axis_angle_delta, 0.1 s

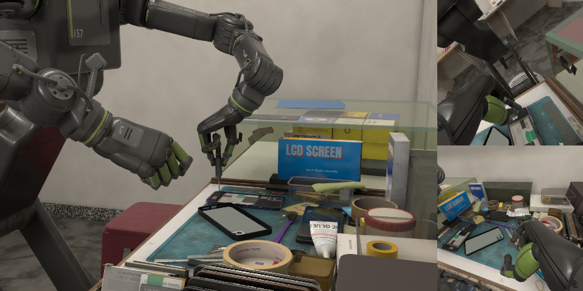R 370 -243 136, 0 65 -76, 100 0 0, 16, tips 17 25 107, 17 69 108, 6 44 74, -10 40 66, -21 39 59. L 366 61 87, -2 7 -100, 100 1 -2, 2, tips 17 -34 124, 16 -56 126, 6 -45 62, -10 -44 56, -20 -38 54. Base. Camera 690 -953 349, -29 93 -21, 95 30 -1

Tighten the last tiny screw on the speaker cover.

right position: 0.0 0.0 0.0; gripper: 1.6; thumb: 0.0 -0.1 0.0; index: 0.0 0.1 0.0; middle: 0.0 0.0 -0.1; little: 0.0 0.0 0.0
left position: 0.0 0.0 -0.2; rotation: 0.83 0.43 -0.36 0.1; gripper: 0.0; thumb: 0.1 -1.8 -0.6; index: 0.4 1.9 -0.8; middle: 0.0 0.0 0.0; ring: 0.0 0.0 0.0; little: 0.1 0.0 0.0
base: 0.0 0.0 0.0
